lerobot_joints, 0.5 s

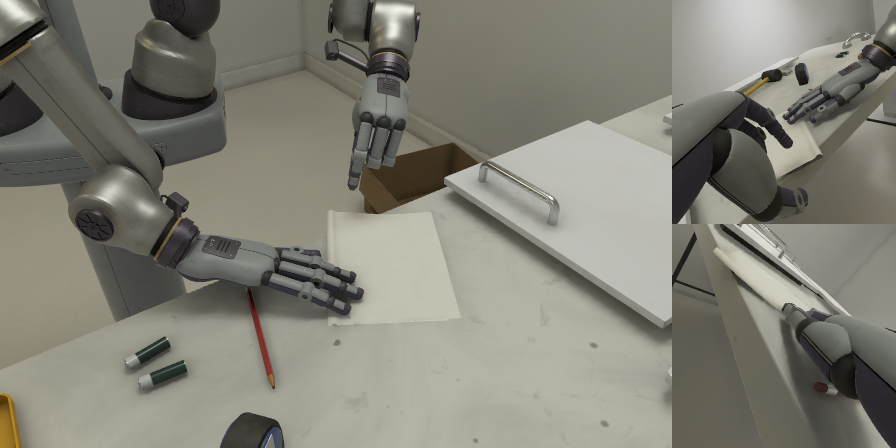R joints -40 78 93 -28 -29 -6, 469 291 690, 12 29 -95, 31 90 31, 34, tips 61 115 82, 34 159 105, 6 171 110, -22 160 106. L joints 66 22 145 -84 -50 12, 317 432 793, 27 -32 -91, -95 8 -31, 25, tips 17 -18 137, 25 -84 138, 6 -36 99, -11 -31 89. Camera 1000 293 1222, -79 12 -60, 18 98 -4
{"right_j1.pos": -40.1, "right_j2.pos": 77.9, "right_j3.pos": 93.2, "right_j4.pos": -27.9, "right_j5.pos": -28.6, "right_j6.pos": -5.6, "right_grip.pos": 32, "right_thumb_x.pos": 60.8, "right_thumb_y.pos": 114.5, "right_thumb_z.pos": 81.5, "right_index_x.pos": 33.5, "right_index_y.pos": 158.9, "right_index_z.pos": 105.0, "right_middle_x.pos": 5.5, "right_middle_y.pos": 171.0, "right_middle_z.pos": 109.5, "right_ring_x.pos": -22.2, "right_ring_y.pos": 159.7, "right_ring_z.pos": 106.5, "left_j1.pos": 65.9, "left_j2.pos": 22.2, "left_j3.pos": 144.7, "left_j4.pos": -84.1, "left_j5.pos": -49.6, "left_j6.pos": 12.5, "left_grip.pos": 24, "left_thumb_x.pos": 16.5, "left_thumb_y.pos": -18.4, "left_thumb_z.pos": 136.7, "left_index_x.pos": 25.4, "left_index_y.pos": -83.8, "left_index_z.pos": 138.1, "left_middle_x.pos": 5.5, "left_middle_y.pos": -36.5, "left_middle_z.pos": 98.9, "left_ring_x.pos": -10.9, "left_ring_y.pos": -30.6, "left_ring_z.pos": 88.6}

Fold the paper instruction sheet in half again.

{"right_j1.pos": -42.9, "right_j2.pos": 75.4, "right_j3.pos": 102.5, "right_j4.pos": -20.5, "right_j5.pos": -32.3, "right_j6.pos": -11.3, "right_grip.pos": 18, "right_thumb_x.pos": 60.8, "right_thumb_y.pos": 114.6, "right_thumb_z.pos": 81.4, "right_index_x.pos": 32.6, "right_index_y.pos": 155.4, "right_index_z.pos": 109.2, "right_middle_x.pos": 5.5, "right_middle_y.pos": 162.5, "right_middle_z.pos": 119.0, "right_ring_x.pos": -22.4, "right_ring_y.pos": 159.1, "right_ring_z.pos": 107.3, "left_j1.pos": 65.9, "left_j2.pos": 22.2, "left_j3.pos": 144.7, "left_j4.pos": -84.0, "left_j5.pos": -49.6, "left_j6.pos": 12.4, "left_grip.pos": 24, "left_thumb_x.pos": 16.3, "left_thumb_y.pos": -18.1, "left_thumb_z.pos": 136.7, "left_index_x.pos": 25.4, "left_index_y.pos": -84.2, "left_index_z.pos": 138.1, "left_middle_x.pos": 5.5, "left_middle_y.pos": -36.6, "left_middle_z.pos": 99.1, "left_ring_x.pos": -10.9, "left_ring_y.pos": -30.8, "left_ring_z.pos": 88.2}
